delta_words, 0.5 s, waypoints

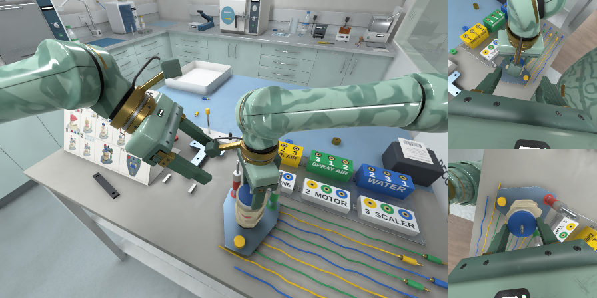R 63 369 262, 0 100 0, -21 0 98, 56. L -35 241 245, 71 70 0, 1 0 -100, 80. Base. Head 0 42. Camera 513, 0 67 74, 100 0 0

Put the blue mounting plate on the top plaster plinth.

R left 1 down 2 open 15 L right 0 B500500500 E501501
